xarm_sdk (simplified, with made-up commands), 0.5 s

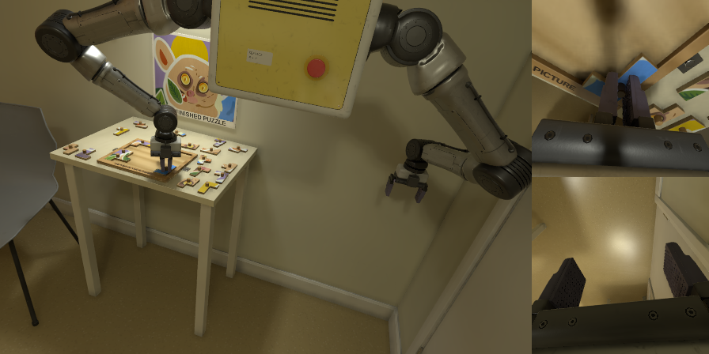R 325 -442 807, 0 0 -100, 0 -100 0, 94. L 169 375 791, 0 0 -100, 43 -90 0, 10. Base. Camera -719 -86 1340, 87 11 -49, 21 -97 14
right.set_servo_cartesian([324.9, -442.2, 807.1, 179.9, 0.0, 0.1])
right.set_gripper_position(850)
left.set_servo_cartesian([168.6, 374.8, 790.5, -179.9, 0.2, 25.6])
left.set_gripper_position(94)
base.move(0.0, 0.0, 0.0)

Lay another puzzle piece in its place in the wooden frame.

right.set_servo_cartesian([325.1, -441.9, 807.2, 179.9, 0.0, 0.1])
left.set_servo_cartesian([166.0, 372.8, 786.2, -179.9, 0.2, 25.6])
left.set_gripper_position(230)
